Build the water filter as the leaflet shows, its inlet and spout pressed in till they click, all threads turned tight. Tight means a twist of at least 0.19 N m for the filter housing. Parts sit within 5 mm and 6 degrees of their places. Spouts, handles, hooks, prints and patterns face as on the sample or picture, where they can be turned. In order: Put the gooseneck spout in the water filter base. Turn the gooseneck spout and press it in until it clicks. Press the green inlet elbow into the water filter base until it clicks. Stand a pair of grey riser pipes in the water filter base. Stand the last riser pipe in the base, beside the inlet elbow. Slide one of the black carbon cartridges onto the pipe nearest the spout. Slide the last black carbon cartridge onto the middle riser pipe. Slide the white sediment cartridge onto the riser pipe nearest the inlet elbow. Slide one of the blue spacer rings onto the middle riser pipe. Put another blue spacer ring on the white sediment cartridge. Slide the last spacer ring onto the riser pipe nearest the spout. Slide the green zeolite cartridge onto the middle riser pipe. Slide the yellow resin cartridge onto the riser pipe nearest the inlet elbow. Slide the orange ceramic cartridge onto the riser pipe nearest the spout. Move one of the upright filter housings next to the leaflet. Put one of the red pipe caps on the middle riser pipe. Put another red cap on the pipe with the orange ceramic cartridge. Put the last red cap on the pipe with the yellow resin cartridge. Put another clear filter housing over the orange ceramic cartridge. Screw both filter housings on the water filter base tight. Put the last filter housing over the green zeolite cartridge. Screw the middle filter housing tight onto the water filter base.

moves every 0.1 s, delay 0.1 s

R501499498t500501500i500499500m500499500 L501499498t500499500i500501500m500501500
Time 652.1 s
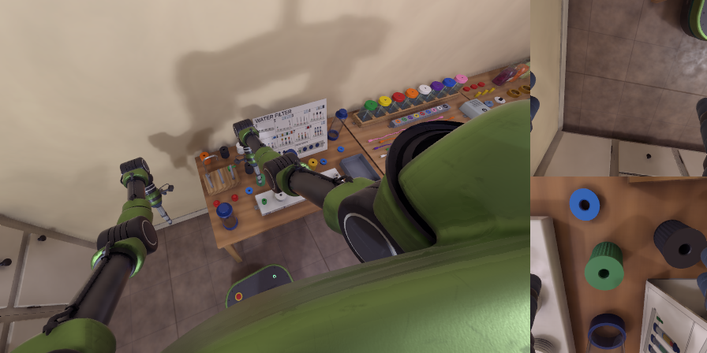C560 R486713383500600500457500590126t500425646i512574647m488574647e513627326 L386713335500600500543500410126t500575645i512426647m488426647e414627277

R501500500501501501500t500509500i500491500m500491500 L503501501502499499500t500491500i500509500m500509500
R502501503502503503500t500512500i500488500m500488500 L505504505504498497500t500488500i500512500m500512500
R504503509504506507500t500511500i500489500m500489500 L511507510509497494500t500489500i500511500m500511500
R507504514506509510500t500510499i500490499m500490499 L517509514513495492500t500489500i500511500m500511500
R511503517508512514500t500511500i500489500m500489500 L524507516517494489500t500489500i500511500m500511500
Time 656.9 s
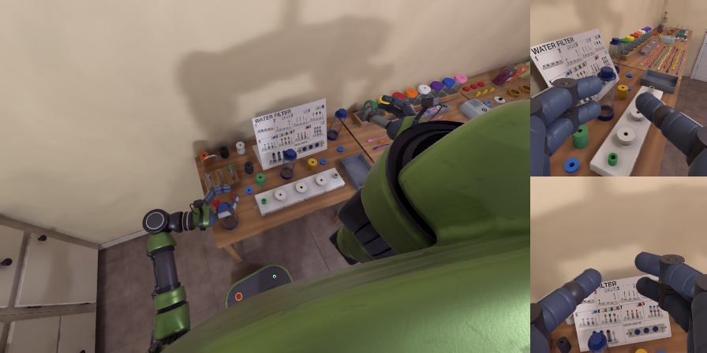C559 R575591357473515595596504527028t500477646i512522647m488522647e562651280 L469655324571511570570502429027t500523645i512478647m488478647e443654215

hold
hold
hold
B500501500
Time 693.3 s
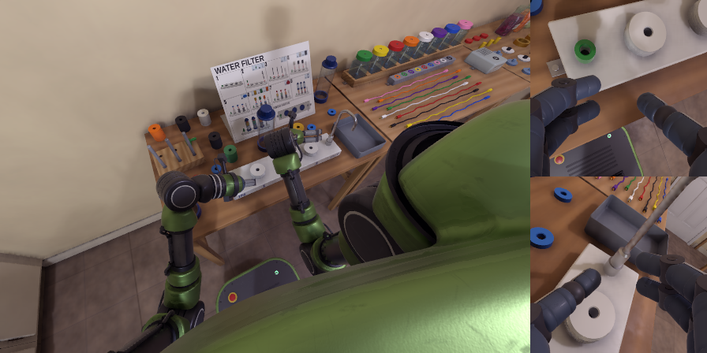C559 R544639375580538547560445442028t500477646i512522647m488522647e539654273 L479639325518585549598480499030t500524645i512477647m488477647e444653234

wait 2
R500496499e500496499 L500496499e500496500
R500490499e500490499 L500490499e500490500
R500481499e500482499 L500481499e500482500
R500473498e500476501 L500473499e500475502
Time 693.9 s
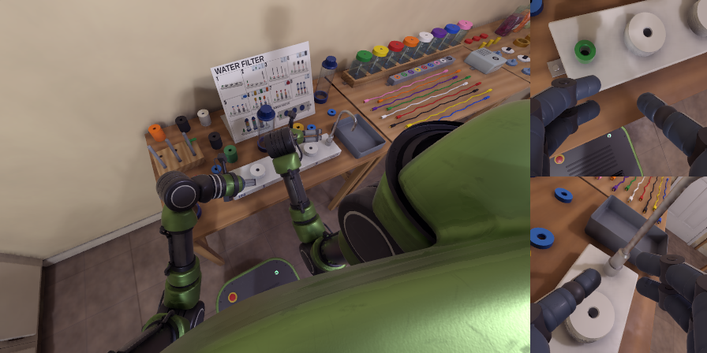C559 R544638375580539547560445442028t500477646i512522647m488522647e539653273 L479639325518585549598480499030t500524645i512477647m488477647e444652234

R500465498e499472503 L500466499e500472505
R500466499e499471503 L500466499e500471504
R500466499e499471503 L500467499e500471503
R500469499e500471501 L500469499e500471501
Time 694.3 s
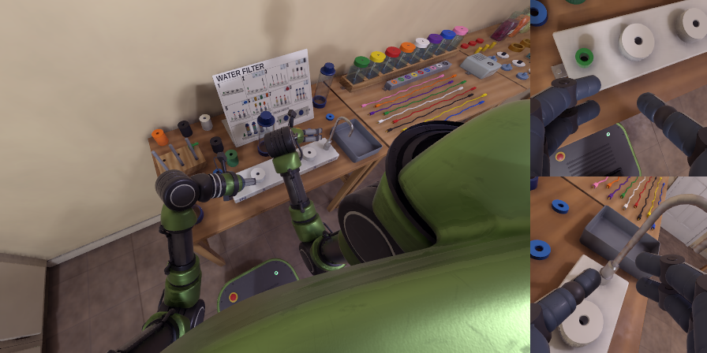C559 R544637375580539546560445442028t500477646i512522647m488522647e539653273 L479638325518585549598480499030t500524645i512477647m488477647e444651235

R500470499e500471500 L500470498e500471500
R500471499e500471499 L500471498e500471499
R500471499e500471500 L500471498e500471500
R500471499e500471500 L500471499e500471500
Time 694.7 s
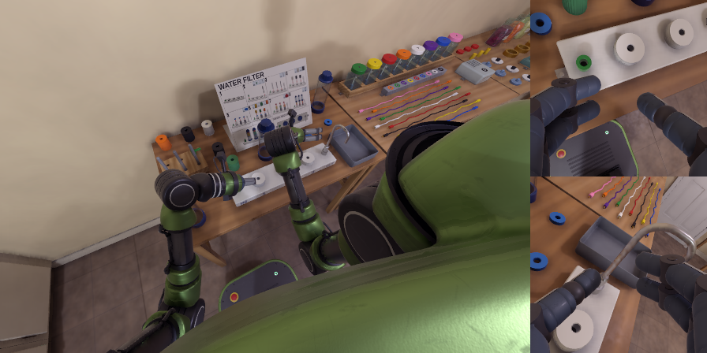C559 R544637375580539546560445442028t500477646i512522647m488522647e539653273 L479638324518585549598480499030t500524645i512477647m488477647e444651235

R500471499e500471500 L500471499e500471500
R500471499e500471500 L500471499e500471500
R500473499e501471498 L500474499e500472498
R500479499e502474496 L500480499e499474495
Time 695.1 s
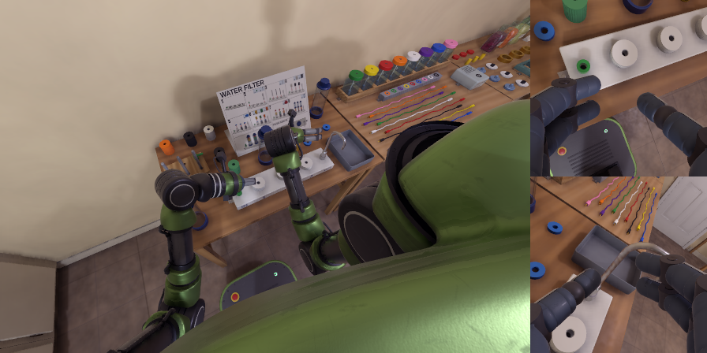C559 R544637375580539546560445442028t500477646i512522647m488522647e539653273 L479638325518585549598480499030t500524645i512477647m488477647e444651235

L500488499
R500494498
hold
hold
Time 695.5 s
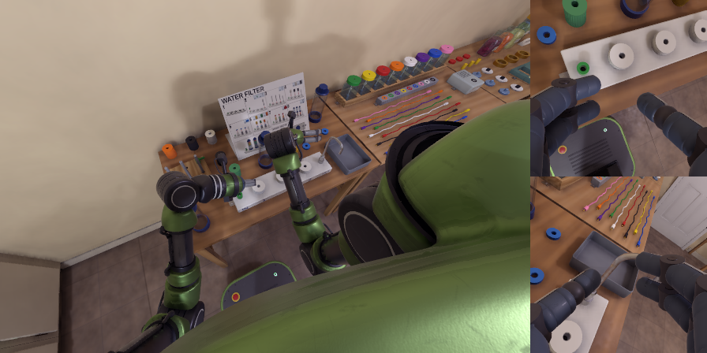C559 R544639375580539546560445442028t500477646i512522647m488522647e539654272 L479640325518585549598480499030t500524645i512477647m488477647e444653234

hold
L493500505499497500500
L485502513497494500500
L474504525495488500500
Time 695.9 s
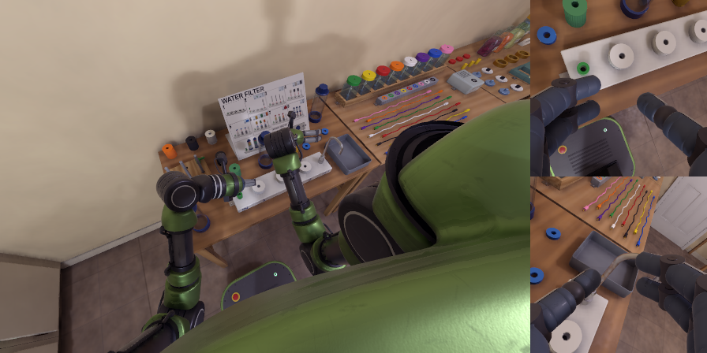C559 R544639375580539546560445442028t500477646i512522647m488522647e539654272 L478640325517586548598480501030t500524645i512477647m488477647e444653235

L464506534492484499500
L456508542491481499500
L452509546490479499500
L450509548490479499500
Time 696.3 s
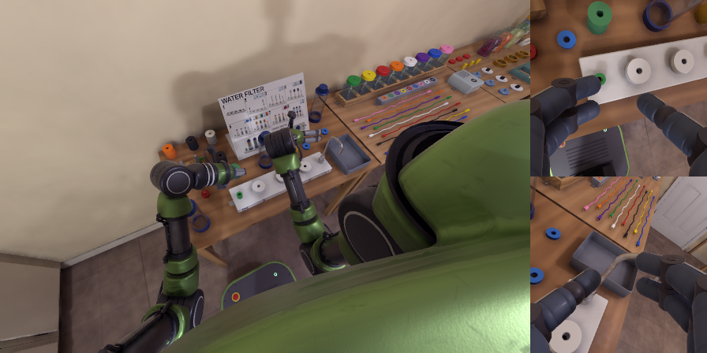C559 R544639375580539546560445442028t500477646i512522647m488522647e539654272 L467642336511590543596480519030t500524645i512477647m488477647e442650244

L449509548490478499500
L448509548490478499500
L448509547490478499500
R500499499 L448509547490478499500
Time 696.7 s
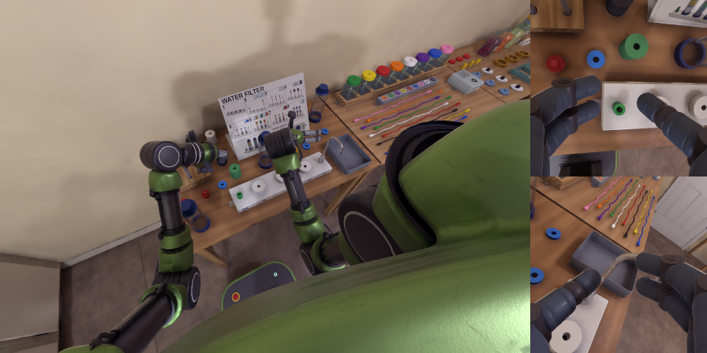C559 R544639375580539546560445442028t500477646i512522647m488522647e539654272 L451645352503594534589482543030t500524645i512477647m488477647e439646257

L449510547490478499500
L449511547490477499500
L451513545490477499500
L454515543491477499500
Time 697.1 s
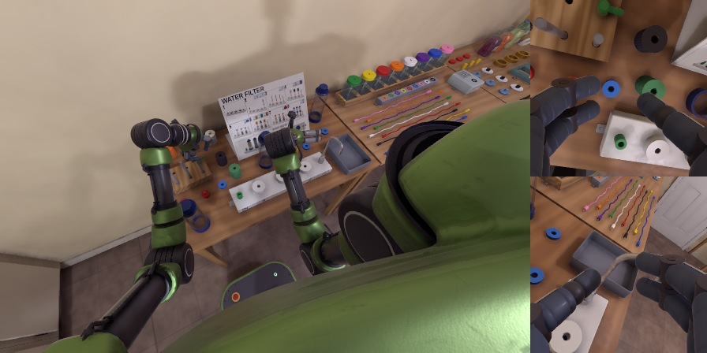C559 R544639375580539546560445442028t500477646i512522647m488522647e539654272 L435649367497597522575487564030t500524645i512477647m488477647e434638270

L459518540491477498500
L466524536492477498500
L473530531492477498500
L483536524493477497500
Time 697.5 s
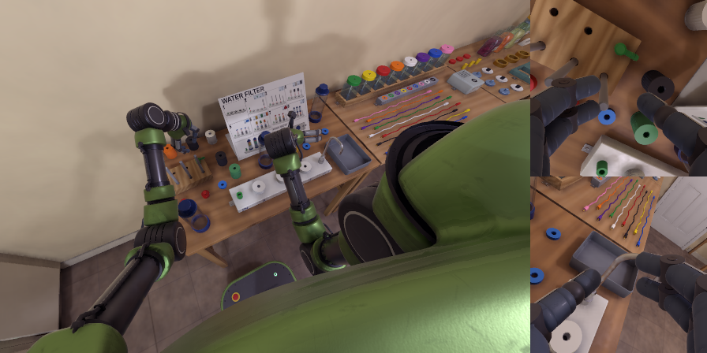C559 R544639375580539546560445442028t500477646i512522647m488522647e539654272 L423655380495599511557494582030t500524645i512477647m488477647e431630280

L491541517494477497500
L499544510496478496500
L503544504497479496500
L505536500498483497500
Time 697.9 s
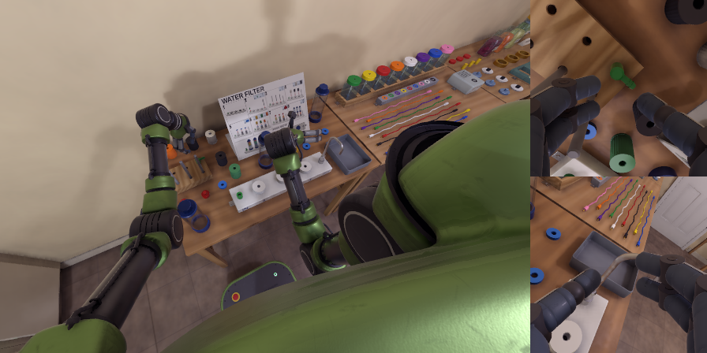C559 R544639375580539546560445442028t500477646i512522647m488522647e539654272 L420668385497600502535499594030t500524645i512477647m488477647e431627283

L505527497498487498500
L503516497499492499500
hold
L500503498
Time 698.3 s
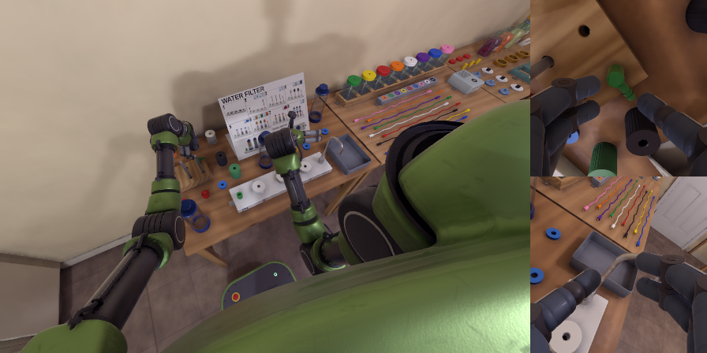C559 R544639375580539546560445442028t500477646i512522647m488522647e539654272 L421677385500600500521500598030t500524645i512477647m488477647e432628283

hold
hold
hold
L501506499500499500500
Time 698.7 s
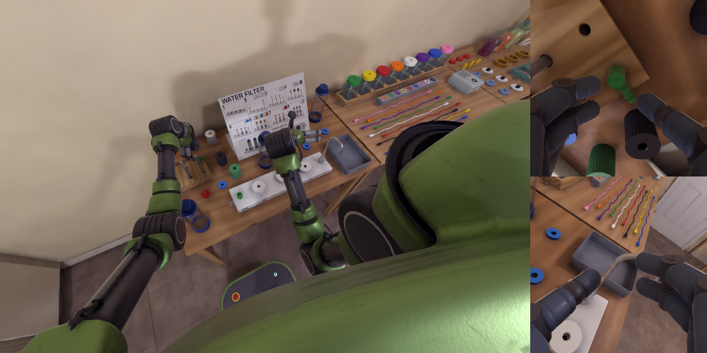C559 R544639375580539546560445442028t500477646i512522647m488522647e539654272 L421678385500600500520500598030t500524645i512477647m488477647e432628283

L501513498500498500500
L501522498500497500500
L500527498
L500526498
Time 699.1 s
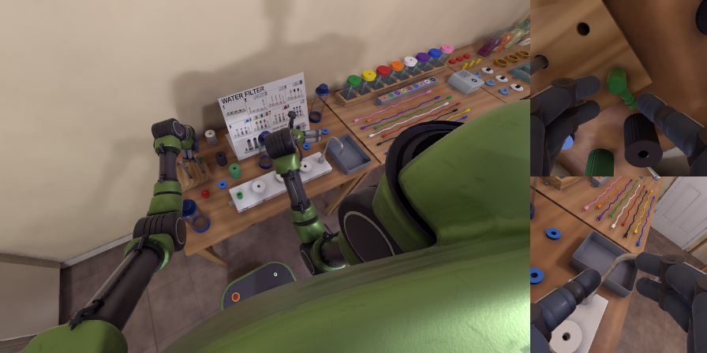C559 R544639375580539546560445442028t500477646i512522647m488522647e539654272 L421683385500600499518501598030t500524645i512477647m488477647e432628282

L500522498
L500514498
L500507499
hold
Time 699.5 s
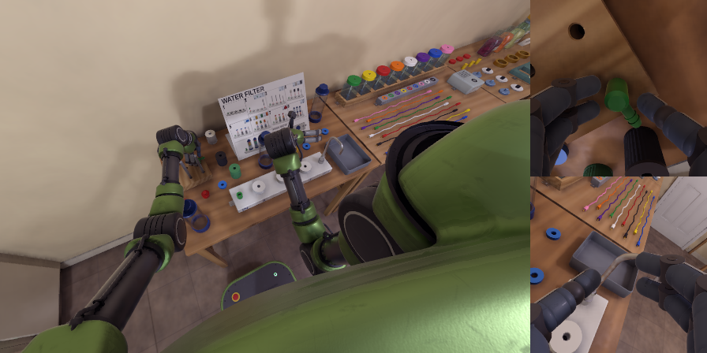C559 R544639375580539546560445442028t500477646i512522647m488522647e539654272 L421689385500600499518501598030t500524645i512477647m488477647e432629282

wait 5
L500498500
hold
hold
hold
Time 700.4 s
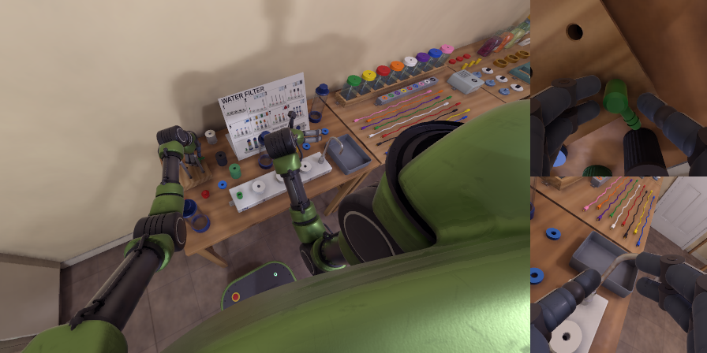C559 R544639375580539546560445442028t500477646i512522647m488522647e539654272 L421689385500600500518500598030t500524645i512477647m488477647e432628282

hold
L500501497t500496500i500506500m500506500
L500502497500501500500
Lt500496500m500506500
L500501498t500496500i500506499m500506499
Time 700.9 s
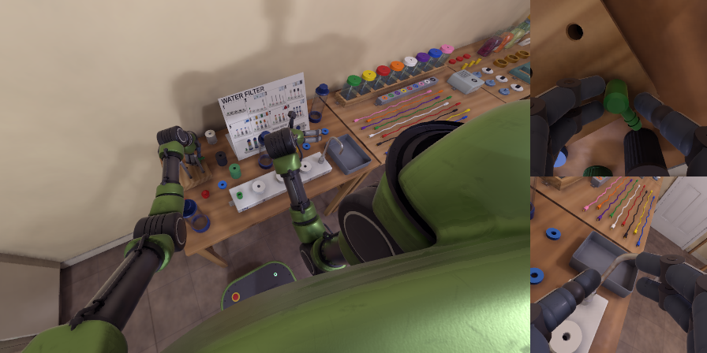C559 R544639375580539546560445442028t500477646i512522647m488522647e539654272 L421690385500600500518501598021t500521645i512482647m488482647e432628282

Lt500496501i500506500m500506500
Lt500496500m500506500
Lt500495500i500505500m500505500
L500498499t500499500i500501500m500501500
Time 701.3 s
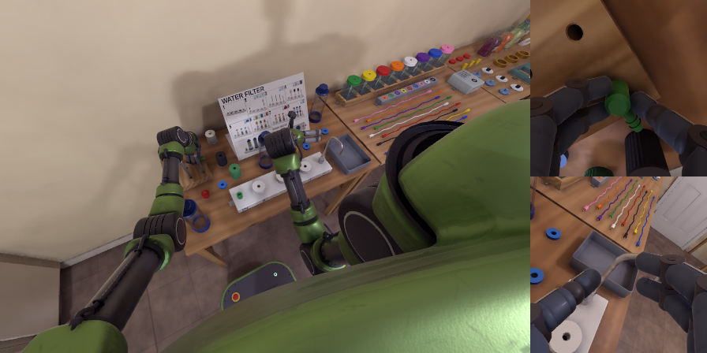C559 R544638375580539546560445442028t500477646i512522647m488522647e539654272 L421690385500600499519501598013t500517646i512487647m488488647e432628282

L500492499t500494498i500505498m500505498
L500484499t500488495i500509496m500509496
L500477499t500484493i500512495m500512495
L500474499
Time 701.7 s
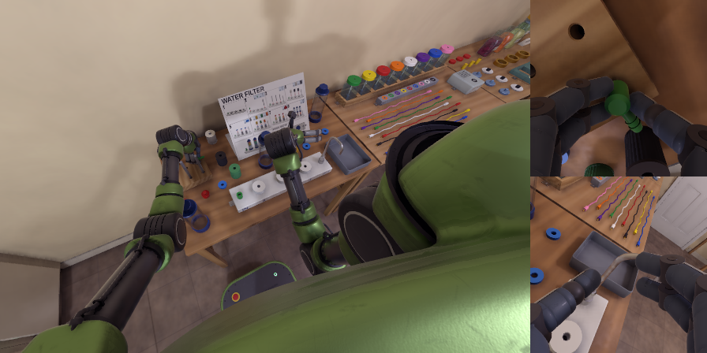C559 R544639375580539546560445442028t500477646i512522647m488522647e539654272 L421687385500600499519501598010t500515645i512488647m488489647e432629282

L500480499i500512495m500512495
hold
hold
hold
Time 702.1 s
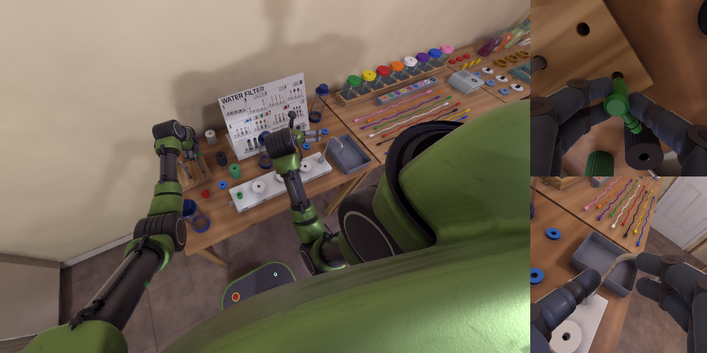C559 R544638375580539546560445442028t500477646i512522647m488522647e539654272 L421682385500600500519500598009t500515645i512488646m488489646e432629282

hold
L501491501501504500500
L502482503501508500500
L503469507501514500500
L504460509500518500500
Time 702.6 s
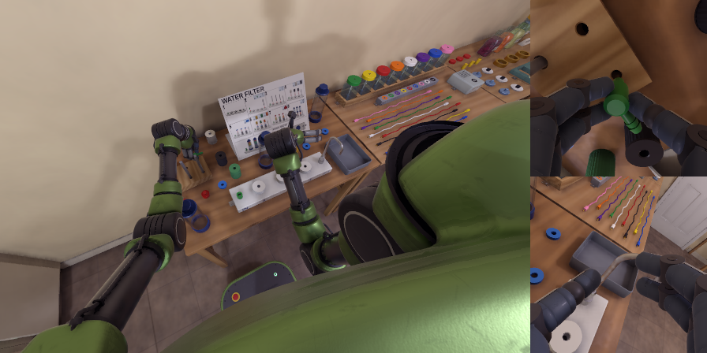C559 R544638375580539546560445442028t500477646i512522647m488522647e539654272 L422679386500600500523500597009t500515645i512488646m488489646e432627283

L508454509500522500500
L511452505500524500500
L517456498500525499500
L523462489500526499500
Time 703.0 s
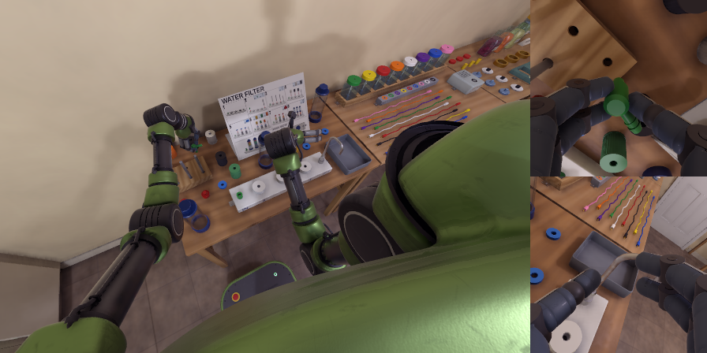C559 R544639375580539546560445442028t500477646i512522647m488522647e539654272 L424666388499600500545500589009t500515645i512488646m488489646e431622288

L529471480500526499500
L533480472500526500500
L537490465499526500500
L539498461499526500500
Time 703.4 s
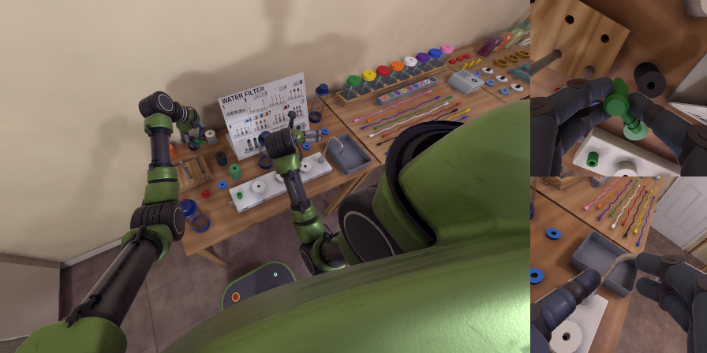C559 R544639375580539546560445442028t500477646i512522647m488522647e539654272 L433657382500600501568500573009t500515645i512488646m488489646e433625286

L541504458499526499500
L541509457499526499500
L542512456500526499500
L541515457500525499500
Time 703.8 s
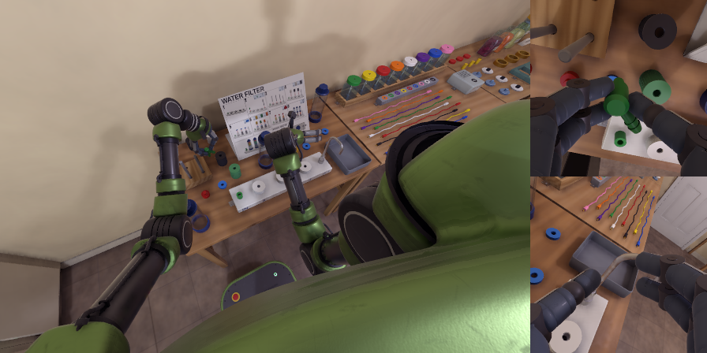C559 R544639375580539546560445442028t500477646i512522647m488522647e539654272 L445658370500600500586500551009t500515645i512488646m488489646e438632278

L540517457500525500500
L539519458500525500500
L538520458500526500500
L536521460500526500500
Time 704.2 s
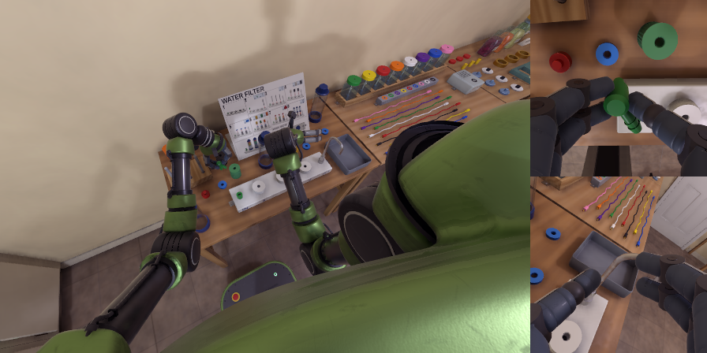C559 R544639375580539546560445442028t500477646i512522647m488522647e539654272 L458663357500600501597500526009t500515645i512488646m488489646e442639269

L533522462499526500500
L530523465499525501500
L524523471499524501500
L519522476499523502500
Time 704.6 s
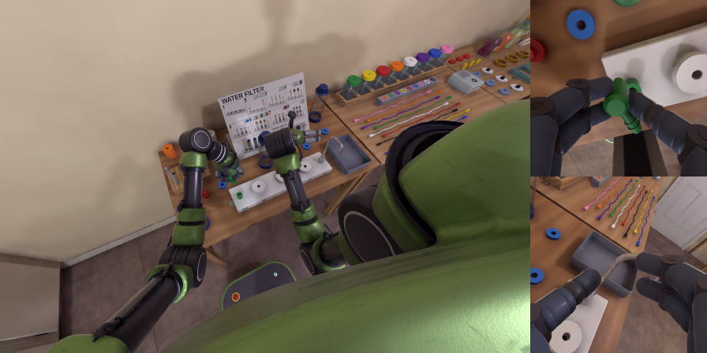C559 R544639375580539546560445442028t500477646i512522647m488522647e539654272 L468671345499600501600501498009t500515645i512488646m488489646e445643263

L513518483499519502500
L508514489499514501500
L504508494
L502504497500504500500
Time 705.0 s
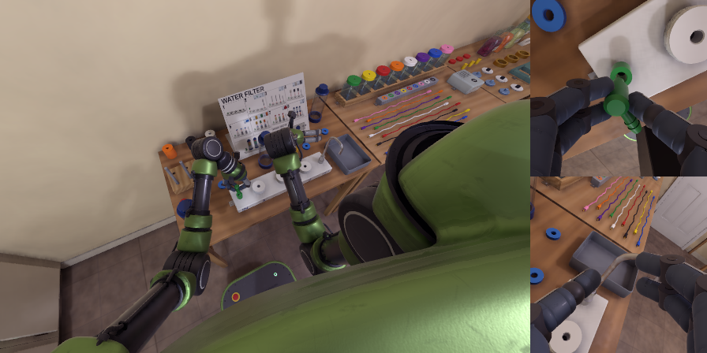C559 R544639375580539546560445442028t500477646i512522647m488522647e539654272 L472676340498600500598502478009t500515645i512488646m488489646e447644261

L500501498t500487495i500513495
hold
hold
L500504499500499501500
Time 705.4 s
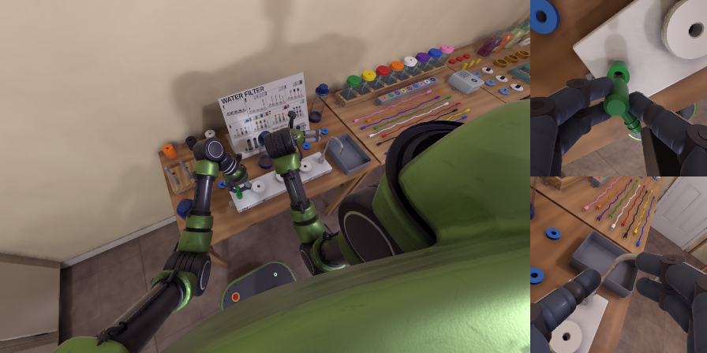C559 R544639375580539546560445442028t500477646i512522647m488522647e539654272 L472677339498600500597502476009t500515645i512488646m488489646e447644261

L500509499500498501500
L500512499
L499512499500499501500
L499511499
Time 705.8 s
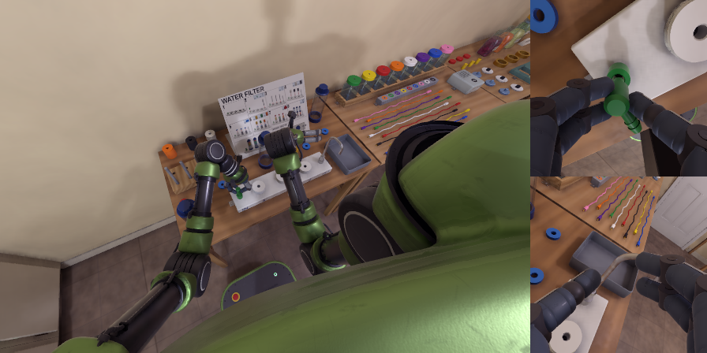C559 R544639375580539546560445442028t500477646i512522647m488522647e539654272 L472680340497600500597503478009t500515645i512488646m488489646e447644260

L499510499
L500507499
L500504499
hold
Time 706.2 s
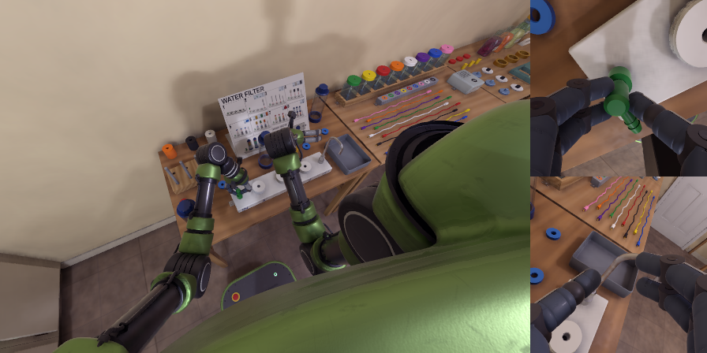C559 R544639375580539546560445442028t500477646i512522647m488522647e539654272 L472683340496600500597504478009t500515645i512488646m488489646e447644260

hold
hold
L500503498t500484493i500516493m500515493
L500506498t500474486i500523488m500523488
L500509498t500469482i500527485m500527485
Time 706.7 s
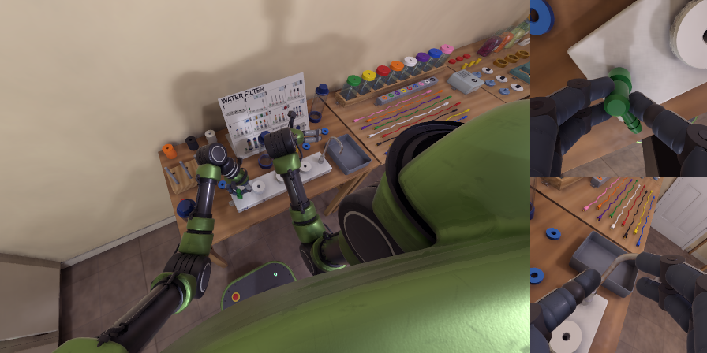C559 R544639375580539546560445442028t500477646i512522647m488522647e539654272 L472684340496600500597504478008t500514645i512488646m488489646e447645259

L500509499
L500509499
L499510499
L499513499
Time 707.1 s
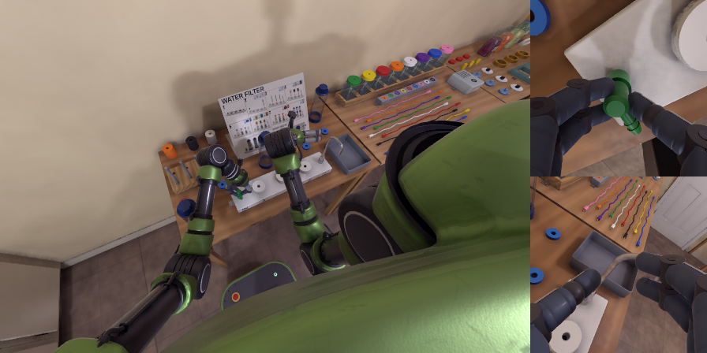C559 R544638375580539546560445442028t500477646i512522647m488522647e539654273 L472686340496600500597504478007t500513644i512489646m488490646e447645260

L499515499
Lt500469481i500526487m500525487
hold
hold
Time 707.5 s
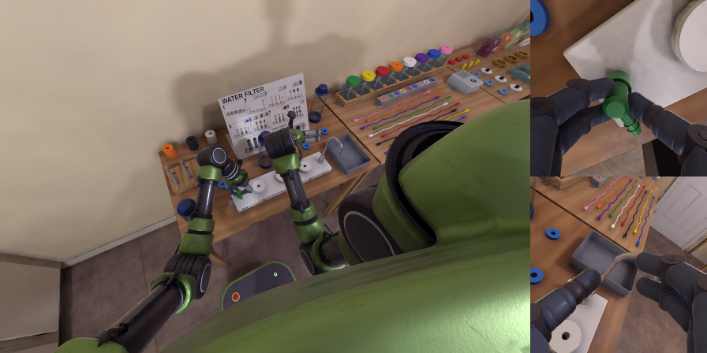C559 R543638376580538547560445442028t500477646i512522647m488522647e539654274 L472686341496600501597504478007t500513643i512489645m488489645e447645261

hold
L499509499
L499505499
L499501499
L499497499
L499497499
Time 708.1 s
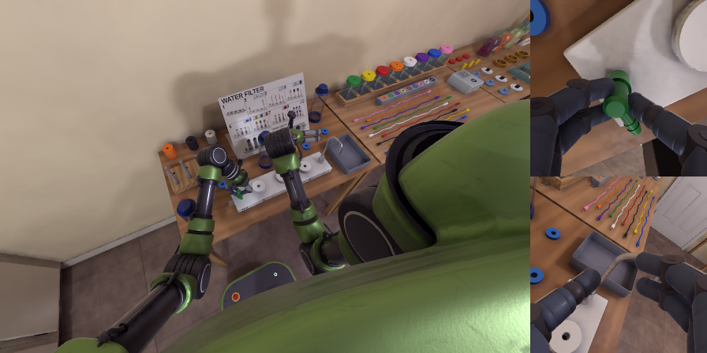C559 R543639375580539546560445442028t500477646i512522647m488522647e539654273 L472686340496600500597504478007t500513643i512489646m488490646e447645260

hold
hold
hold
R495500497500497501500 Lt500483492i500514494m500513494
R490502497500493502500 L499499499t500500499i500501500m500501500
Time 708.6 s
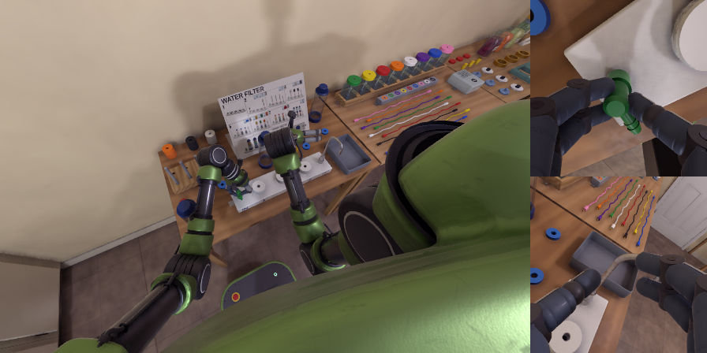C559 R544638375580539546560445442028t500477646i512522647m488522647e539654272 L472685339496600500597504478007t500514644i512489646m488490646e447645259

R482504495500488504500 Lt500501500i500499500m500499500
R475506494501483506500 L500498499t500502500i500497500m500497500
R469507493501479508500 L500489499t500502500i500496500m500496500
R466509493501477509500 L499478499501500499500t500507500i500491500m500490500
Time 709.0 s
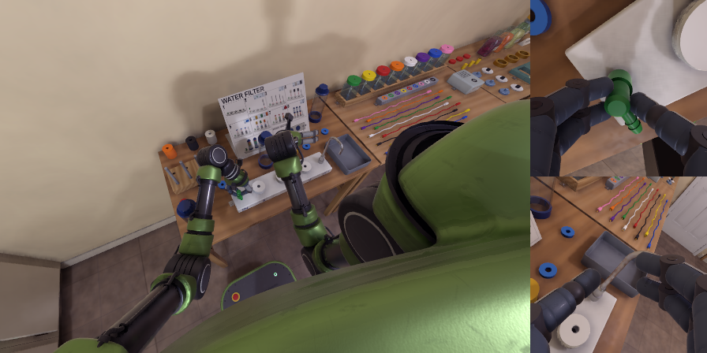C559 R538640374571542556570448450028t500477646i512522647m488522647e541654267 L472685340496600500597504478013t500517644i512486646m488487646e447645259

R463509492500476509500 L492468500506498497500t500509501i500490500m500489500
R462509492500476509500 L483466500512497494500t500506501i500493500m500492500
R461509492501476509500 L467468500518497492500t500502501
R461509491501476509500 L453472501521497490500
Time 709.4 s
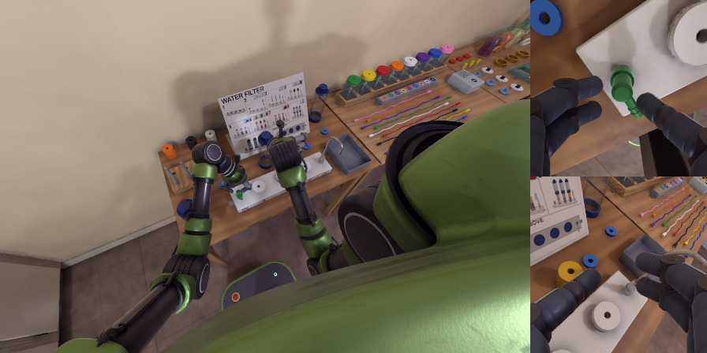C559 R526643373550548572585456470028t500477646i512522647m488522647e545654260 L469676340500600507598502480030t500525645i512477646m488477646e444646256

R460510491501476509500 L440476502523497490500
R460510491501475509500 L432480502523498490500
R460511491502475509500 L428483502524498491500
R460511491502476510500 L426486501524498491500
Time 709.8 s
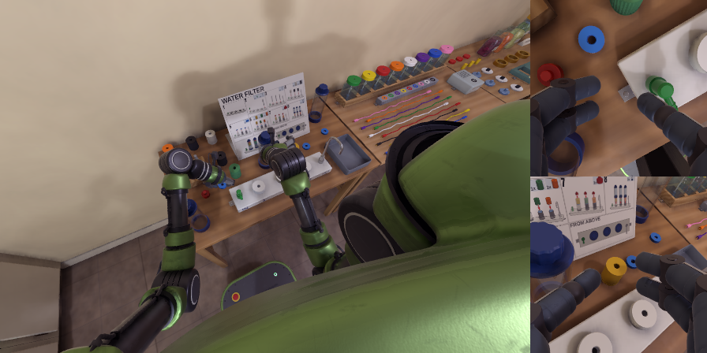C559 R513647372525550583593464493028t500477646i512522647m488522647e547653254 L452669342511595531598494482030t500524645i512477646m488477646e437649248

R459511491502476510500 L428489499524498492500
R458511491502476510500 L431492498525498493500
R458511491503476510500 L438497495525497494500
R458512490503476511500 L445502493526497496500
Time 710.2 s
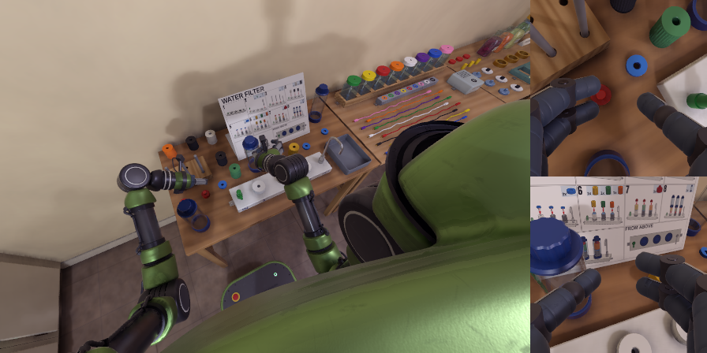C559 R499650369498549587595474517028t500477646i512522647m488522647e549652251 L430665344519582554598489482030t500524645i512477646m488477646e432651241

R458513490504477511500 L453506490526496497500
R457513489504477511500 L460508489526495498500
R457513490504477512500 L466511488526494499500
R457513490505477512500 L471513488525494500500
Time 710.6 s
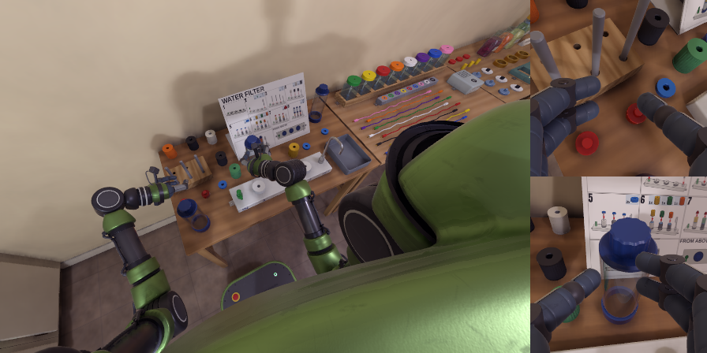C559 R485654367471544585590483540028t500477646i512522647m488522647e549652250 L415666342520563575598490483030t500524645i512477646m488477646e434653232

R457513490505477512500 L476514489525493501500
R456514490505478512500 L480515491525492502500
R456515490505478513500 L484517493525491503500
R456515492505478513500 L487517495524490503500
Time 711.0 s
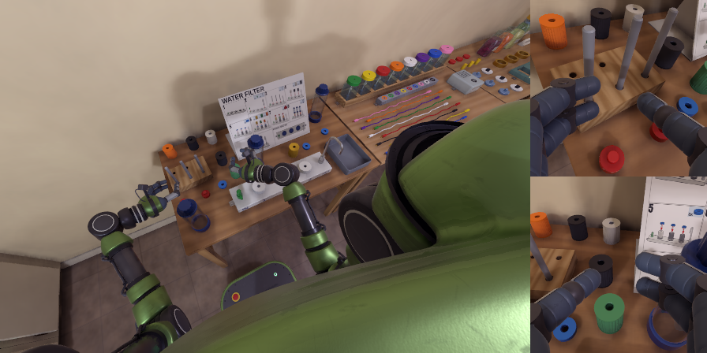C559 R470659364446534577580492560028t500477646i512522647m488522647e547653254 L407670339514540591599494488030t500524645i512477646m488477646e438654224

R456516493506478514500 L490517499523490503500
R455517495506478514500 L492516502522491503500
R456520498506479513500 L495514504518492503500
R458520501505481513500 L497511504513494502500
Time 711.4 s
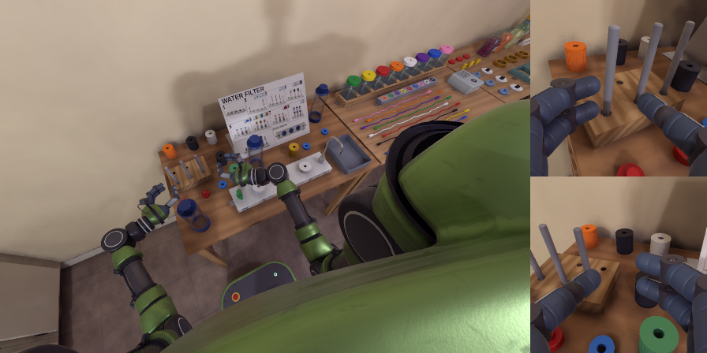C559 R455664362425520563564498577028t500477646i512522647m488522647e543654263 L403675340503516599600498497030t500524645i512477646m488477646e440654221

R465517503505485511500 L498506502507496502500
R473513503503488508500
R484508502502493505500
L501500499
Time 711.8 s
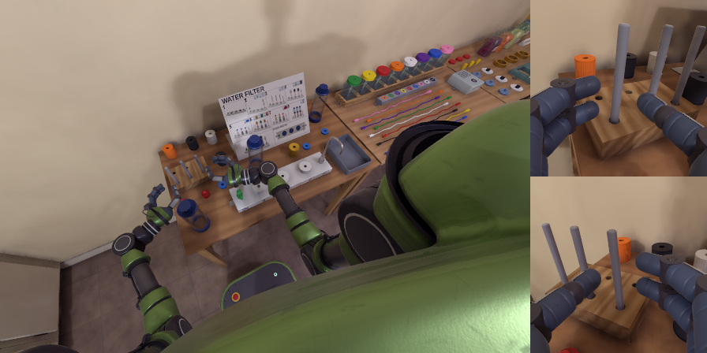C559 R444669363414508550551500586028t500477646i512522647m488522647e539654273 L402677340499508600600500501030t500524645i512477646m488477646e441654221

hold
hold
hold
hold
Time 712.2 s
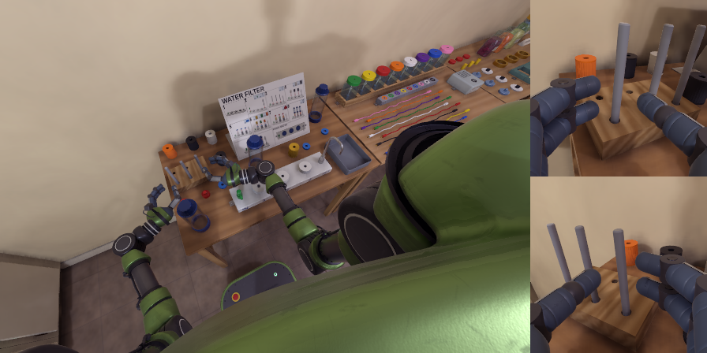C559 R443670363413507549549500587028t500477646i512522647m488522647e538654274 L402677341499508600600500501030t500524645i512477646m488477646e441654221

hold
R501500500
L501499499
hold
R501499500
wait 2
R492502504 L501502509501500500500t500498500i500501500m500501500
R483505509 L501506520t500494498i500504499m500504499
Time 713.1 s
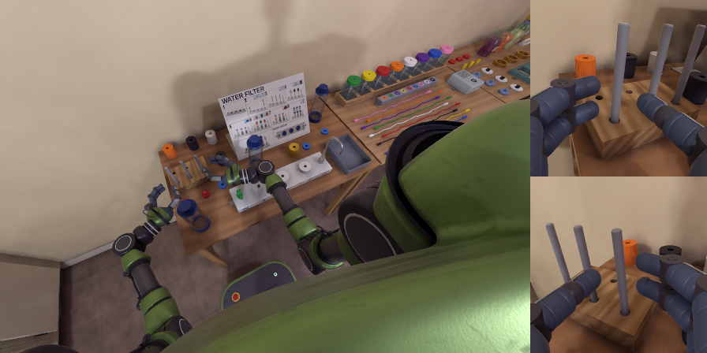C559 R443670364413507549549500587028t500477646i512522647m488522647e538654275 L402677341499508600600500501030t500524645i512477646m488477646e440654221

R473509515 L500509531t500498500i500501500m500501500
R469511517 L499510536t500494498i500505499m500505499
R470509516 L499508533t500503501i500499501m500499501
R476506513 L500506527
